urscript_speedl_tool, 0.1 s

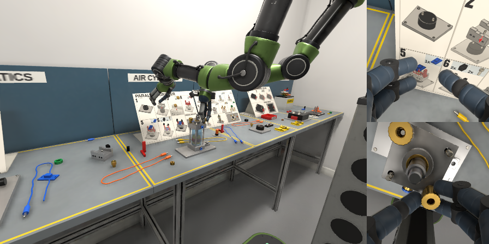R 109 215 775, 2 100 2, 45 -2 89, 11, tips 0 -14 144, 12 15 146, -12 13 146. L -134 148 861, -45 75 48, 72 0 69, 23, tips 0 20 145, 12 -20 147, -12 -19 147. Base. Camera 388, 1 29 96, 100 -3 0

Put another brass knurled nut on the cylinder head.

speedl(in_tool([-0.087, 0.157, -0.006, 0.10, 0.05, 0.01]), a=5) # right
rq_move(223) # right
set_thumb([0.000, -0.016, 0.000]) # right
set_index([0.000, 0.017, 0.000]) # right
set_middle([0.000, 0.017, 0.001]) # right
speedl(in_tool([0.000, 0.000, 0.000, 0.00, 0.00, 0.00]), a=5) # left
rq_move(210) # left
set_thumb([0.000, 0.000, 0.000]) # left
set_index([0.000, 0.000, 0.000]) # left
set_middle([0.000, 0.000, 0.000]) # left
set_base([0.000, 0.000, 0.00])
